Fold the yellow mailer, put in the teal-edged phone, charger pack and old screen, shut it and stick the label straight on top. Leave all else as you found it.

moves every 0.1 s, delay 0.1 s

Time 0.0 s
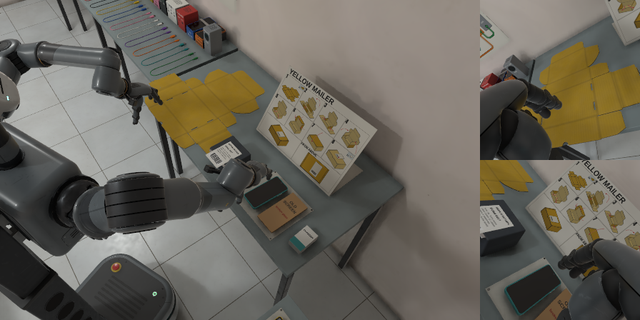C552 R508730412501600500552499586096t517487622i529606624m506607625r482607621e458627332 L420721482500600500447500415096t517513622i529394623m506393625r482393621e322675492

hold
R500497500 L500497500
R500490500e500491500 L500490500e500491500
R500482500e501483499 L500482500e500482500
R500477500e499477501 L499477500e500477500
R499475499e495475504 L499475499e500478500
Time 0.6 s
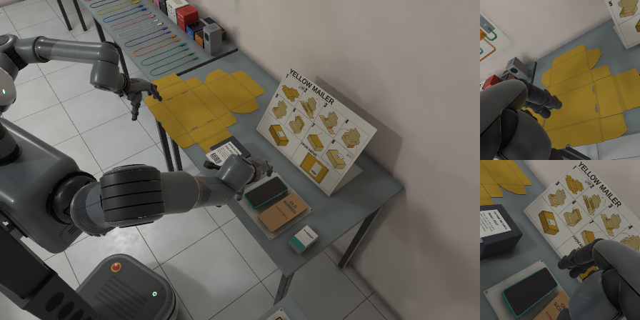C552 R508725412500600500552499586096t517487622i529606624m506607625r482607621e458622333 L420715482500600500447500415096t517513622i529394623m506393625r482393621e322671492

R499477500e497477502 L500478500e500479500
R500481500e502481499 L500482500e500480500
R500487500e507487495 L500486500e500483500
Re506495496
R501499500
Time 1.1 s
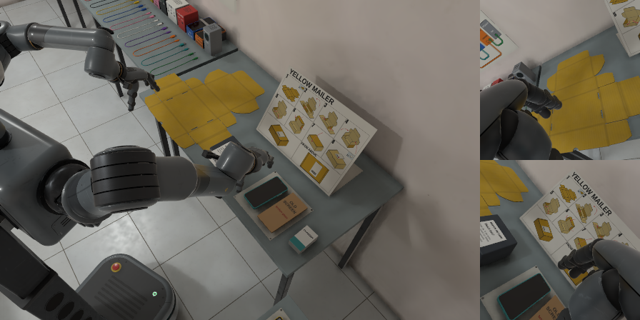C552 R508715412501600500552499586096t517487622i529606624m506607625r482607621e458611333 L420705482500600500447500415096t517513622i529394623m506393625r482393621e322660492

hold
L500499501
hold
B500500501
B501500505
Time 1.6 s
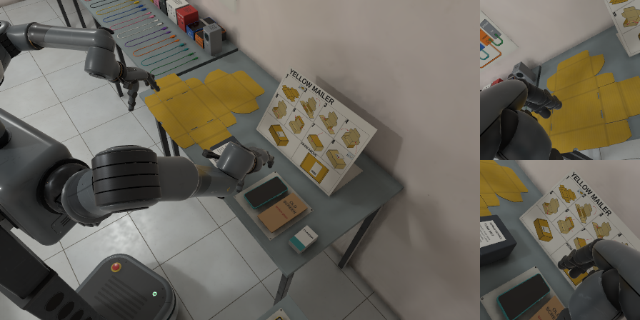C552 R508715412501600500552499586096t517487622i529606624m506607625r482607621e458611333 L420705482500600500447500415096t517513622i529394623m506393625r482393621e322660492

B503500514
B506500525
R499500503 L499501502 B508500535
L498501503 B510500543
B511501550
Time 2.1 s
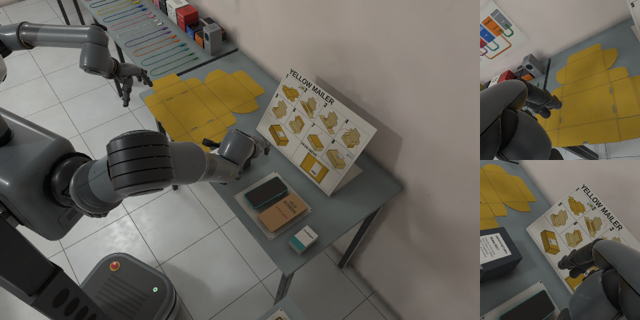C552 R505715430500600501543499590096t517487622i529606624m506607625r482607621e463611345 L410705490500600500456500410096t517513622i529394623m506393625r482393621e312660490

B513501557
R499500500 B514501562
R499500501 B516501567
L499500501 B517501573
B518501577
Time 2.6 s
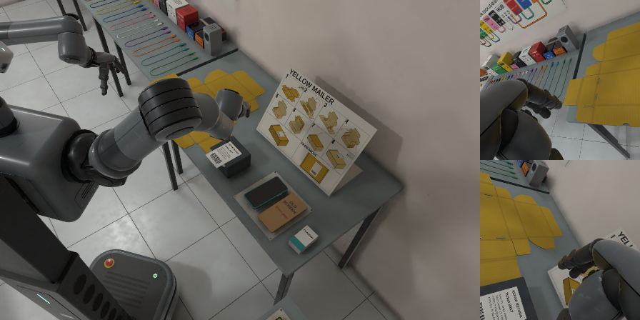C552 R493715465500600501522499597096t517487622i529606624m506607625r482607621e469611370 L387705504500600500476500403096t517513622i529394623m506393625r482393621e293660484

B518501579
B518502581
B519502581
B518502578
B518502576
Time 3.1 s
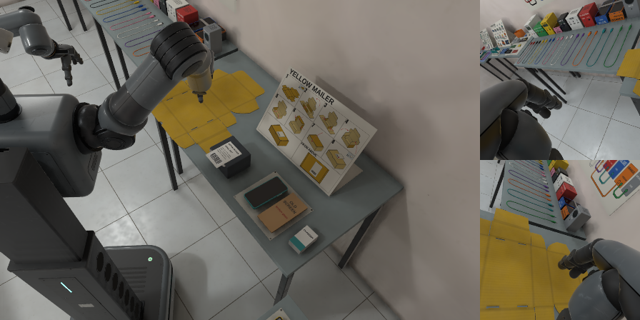C552 R462715510500600501492499600096t517487622i529606623m506607625r482607621e469611412 L349705515500600500507500400096t517513622i529394623m506393625r482393621e266660467

B517502573
B516501568
B515501563
B513501557
L501499499 B512501551
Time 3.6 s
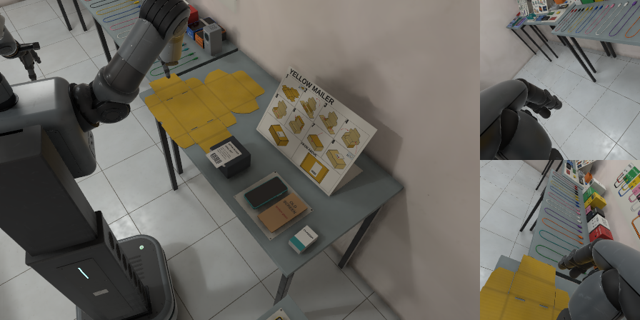C552 R422715541500600501464500593096t517487622i529606623m506607625r482607621e455611453 L313705514500600500535500406096t517513622i529394623m506393625r482393621e245660442

R501499499 B510501543
B508501534
B506501526
R502500499 B504501517
L502500500 B502501507
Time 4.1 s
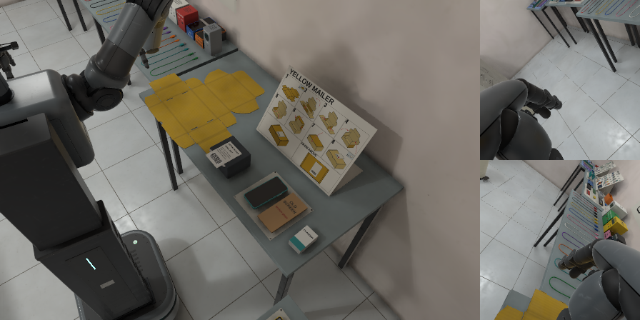C552 R404715551500600501453500588096t517487622i529606623m506607625r482607621e447611466 L298705511500600500546500411096t517513622i529394623m506393625r482393621e240660432

R502500499 B504501499
B511501493
R500500501 B521500485
B531500476
L498502505 B539499469
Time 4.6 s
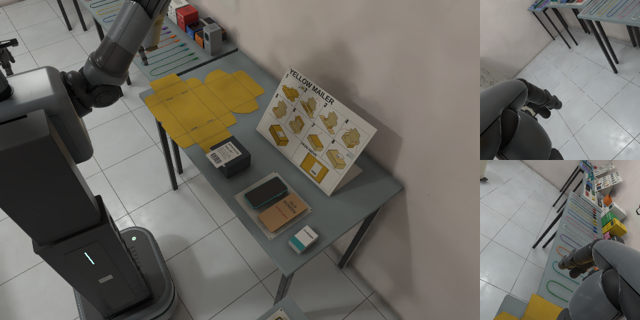C552 R404714555500600501454499589096t517487622i529606623m506607625r482607621e444611471 L298705517500600501544501410096t517513622i529394623m506393625r482393621e238660437

R500502503 B547499465
B553498460
B559497457
L501500501 B563497455
B566497455
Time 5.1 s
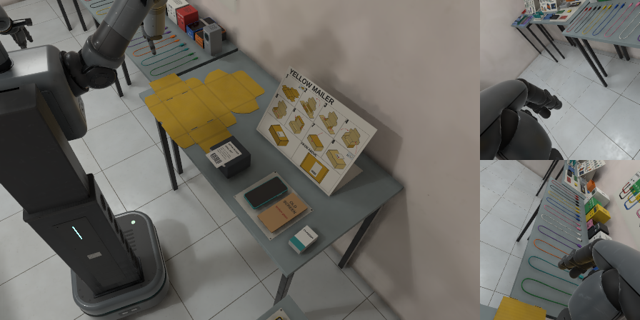C552 R411714575500600501467499594096t517487622i529606623m506607625r482607621e441611484 L301705551500600501532501405096t517513622i529394623m506393625r482393621e231660477

B567496454
B567496454
R502500499 B565496457
B561497461
B558497464
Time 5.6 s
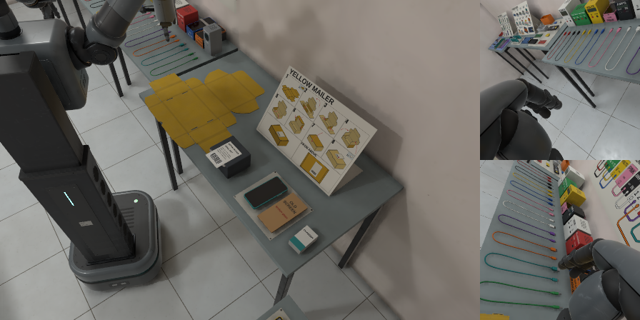C552 R426715600500600501485499599096t517487622i529606623m506607625r482607621e438611507 L314705598500600500514500401096t517513622i529394623m506393625r482393621e232660542

B552497468
B545498472
R500499499 L500499498 B537498479
B528499485
L499499497 B518499490
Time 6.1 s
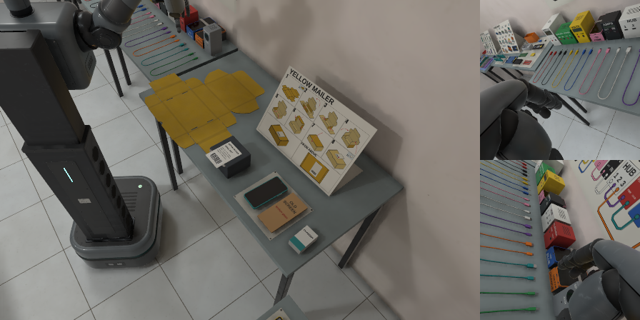C552 R436715614500600500495500600096t517487622i529606623m506607625r482607621e438611519 L324706623500600500504500400096t517513622i529394623m506393625r482393621e237660576

R499498497 B508499496
B501499496
B496499489
L500499498 B493499478
B490499466
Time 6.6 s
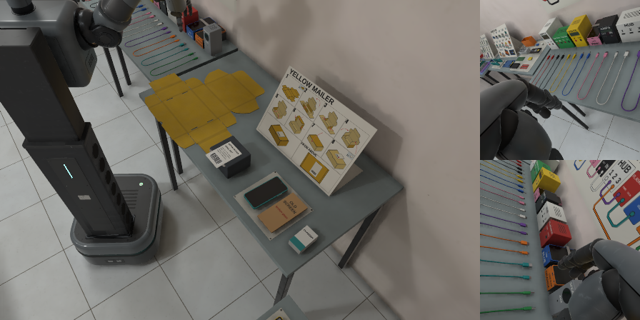C552 R438714612500600501497499600096t517487622i529606623m506607625r482607621e439611520 L326705624500600500502500400096t517513622i529394623m506393625r482393621e238660579

R502501499 L502499499 B487500457
L502499499 B485500448
B482500441
R500499498 B480500435
L500500499 B478501427
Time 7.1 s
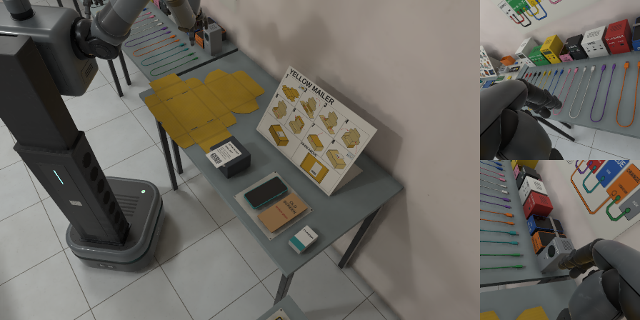C552 R456715586500600500514499599096t517487622i529606623m506607625r482607621e440611496 L347705616500600500485500401096t517513622i529394623m506393625r482393621e251660586

R500499499 B476501420
B475502417
B474502414
B473502413
R499499499 L499499499 B473502414
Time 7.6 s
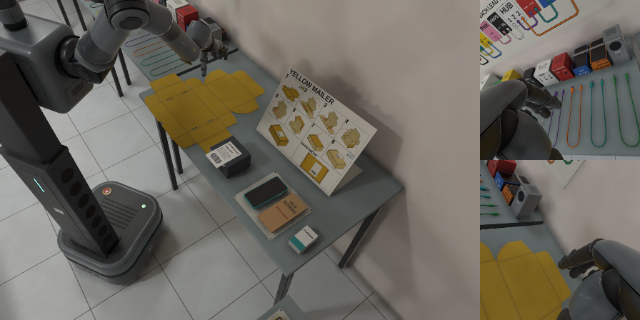C552 R474715535500600500542499591096t517487622i529606623m506607625r482607621e434611455 L379705595500600500457500410096t517513622i529394623m506393625r482393621e277660594

B474502415
B475502416
B476502419
B477502425
B478502432
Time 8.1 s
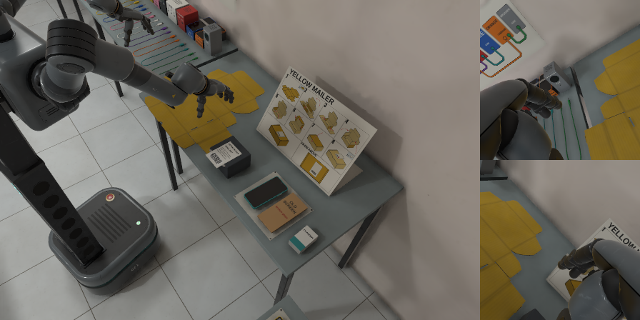C552 R476715474501600500569499573096t517487622i529606623m506607625r482607621e409611408 L405705561500600500431500428096t517513622i529394623m506393625r482393621e312660592

B481502440
R499500502 L499500502 B483502448
R500500503 B486501458
L500501502 B489501467
B492501476
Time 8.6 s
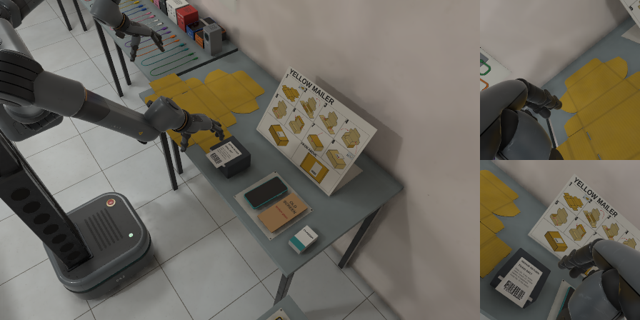C552 R469715443501600501580499560096t517487622i529606623m506607625r482607621e393611390 L414705541500600501419500441096t517513622i529394623m506393625r482393621e326660588

R500500502 B495501486
R500500502 L499500502
hold
hold
hold
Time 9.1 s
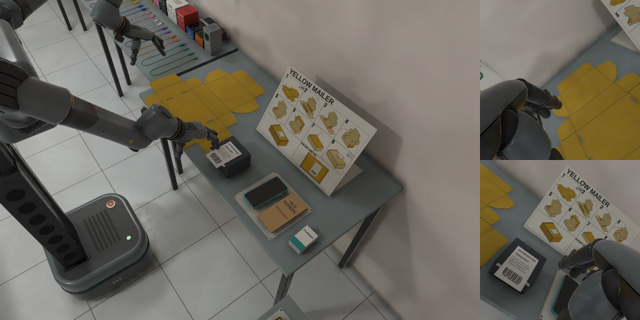C552 R467715437501600500582499557096t517487622i529606623m506607625r482607621e388611385 L415705537500600500417500444096t517513622i529394623m506393625r482393621e330660586

hold
hold
hold
hold
B500500500
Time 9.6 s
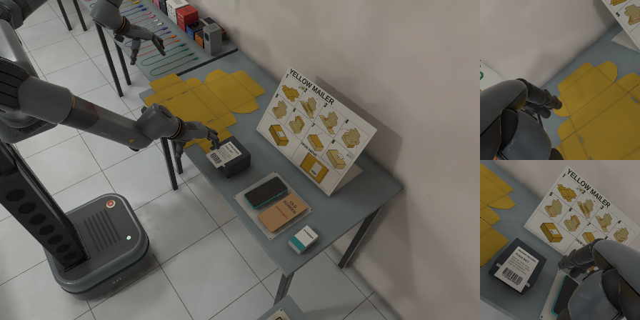C552 R467715437501600500582499557096t517487622i529606623m506607625r482607621e388611385 L415705537500600500417500444096t517513622i529394623m506393625r482393621e330660586

Lt500501499i500498499
Lt500508497i501491496m500495498r500498499
Lt500516492i502484491m500490494r499492495
Lt500519488i502479485m500482487r498485490
Lt500516488i502483487m500482486r498483488
